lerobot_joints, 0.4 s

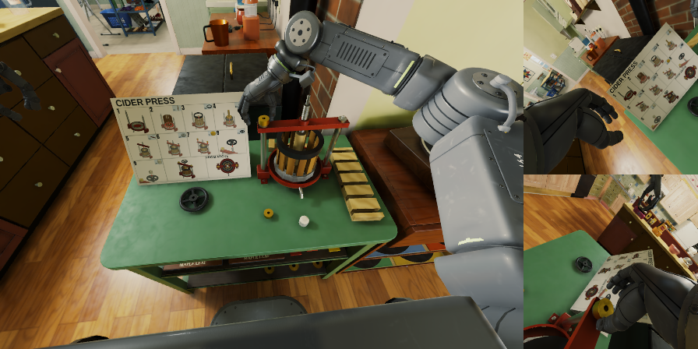R joints 98 30 -87 79 120 -70 -43, 548 -40 239, 0 0 -100, 0 100 0, 47, tips 7 6 104, 18 66 105, 3 66 105, -11 67 102, -23 68 92. L joints 121 80 -91 101 95 -81 11, 480 399 341, 0 0 -100, -98 20 0, 20, tips 12 -23 105, 20 -55 106, 5 -56 105, -8 -33 56, -18 -33 50. Torso joints 616. Base. Head -6 52. Camera 129 -7 539, 62 -6 -78, -10 -99 0
{"right_j1.pos": 97.7, "right_j2.pos": 29.9, "right_j3.pos": -87.1, "right_j4.pos": 78.9, "right_j5.pos": 119.7, "right_j6.pos": -69.7, "right_j7.pos": -43.4, "right_grip.pos": 59, "right_thumb_x.pos": 6.7, "right_thumb_y.pos": 6.1, "right_thumb_z.pos": 104.2, "right_index_x.pos": 18.0, "right_index_y.pos": 65.9, "right_index_z.pos": 105.2, "right_middle_x.pos": 3.0, "right_middle_y.pos": 66.2, "right_middle_z.pos": 105.5, "right_ring_x.pos": -10.7, "right_ring_y.pos": 67.1, "right_ring_z.pos": 101.7, "right_little_x.pos": -23.4, "right_little_y.pos": 68.2, "right_little_z.pos": 92.2, "left_j1.pos": 120.8, "left_j2.pos": 80.2, "left_j3.pos": -90.6, "left_j4.pos": 101.1, "left_j5.pos": 94.6, "left_j6.pos": -81.3, "left_j7.pos": 10.9, "left_grip.pos": 25, "left_thumb_x.pos": 12.5, "left_thumb_y.pos": -22.9, "left_thumb_z.pos": 104.5, "left_index_x.pos": 19.8, "left_index_y.pos": -55.3, "left_index_z.pos": 105.7, "left_middle_x.pos": 5.1, "left_middle_y.pos": -55.8, "left_middle_z.pos": 105.3, "left_ring_x.pos": -8.5, "left_ring_y.pos": -33.4, "left_ring_z.pos": 55.7, "left_little_x.pos": -17.7, "left_little_y.pos": -33.1, "left_little_z.pos": 49.8, "t1.pos": 615.8, "forward.pos": 0.0, "left.pos": 0.0, "turn_left.pos": 0.0, "pan.pos": -5.8, "tilt.pos": 51.5}

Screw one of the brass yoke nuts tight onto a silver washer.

{"right_j1.pos": 97.9, "right_j2.pos": 30.7, "right_j3.pos": -87.3, "right_j4.pos": 84.2, "right_j5.pos": 118.5, "right_j6.pos": -67.6, "right_j7.pos": -39.1, "right_grip.pos": 54, "right_thumb_x.pos": 15.4, "right_thumb_y.pos": 10.5, "right_thumb_z.pos": 104.3, "right_index_x.pos": 18.0, "right_index_y.pos": 65.9, "right_index_z.pos": 105.2, "right_middle_x.pos": 3.0, "right_middle_y.pos": 66.1, "right_middle_z.pos": 105.5, "right_ring_x.pos": -10.6, "right_ring_y.pos": 66.4, "right_ring_z.pos": 102.2, "right_little_x.pos": -23.2, "right_little_y.pos": 68.0, "right_little_z.pos": 92.0, "left_j1.pos": 120.7, "left_j2.pos": 80.1, "left_j3.pos": -90.7, "left_j4.pos": 101.1, "left_j5.pos": 94.5, "left_j6.pos": -81.2, "left_j7.pos": 10.9, "left_grip.pos": 25, "left_thumb_x.pos": 12.6, "left_thumb_y.pos": -23.0, "left_thumb_z.pos": 104.5, "left_index_x.pos": 19.5, "left_index_y.pos": -54.5, "left_index_z.pos": 105.7, "left_middle_x.pos": 5.1, "left_middle_y.pos": -55.7, "left_middle_z.pos": 105.4, "left_ring_x.pos": -8.5, "left_ring_y.pos": -33.4, "left_ring_z.pos": 55.6, "left_little_x.pos": -17.4, "left_little_y.pos": -33.1, "left_little_z.pos": 50.0, "t1.pos": 616.2, "forward.pos": -0.1, "left.pos": 0.1, "turn_left.pos": 0.0, "pan.pos": -5.8, "tilt.pos": 51.5}
